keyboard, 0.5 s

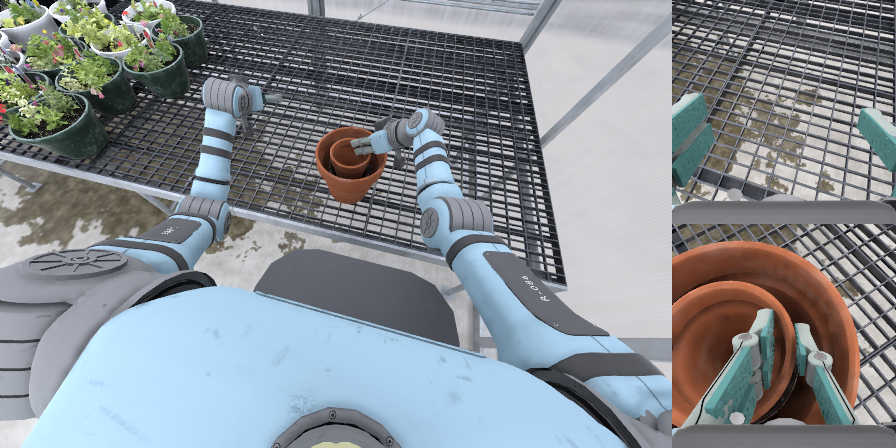R 76 509 517, -50 71 50, 74 5 67, 17. L -228 425 608, -4 57 82, 100 0 4, 120. Camera 681, 0 90 44, 100 0 0

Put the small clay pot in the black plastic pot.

R> f21 x17
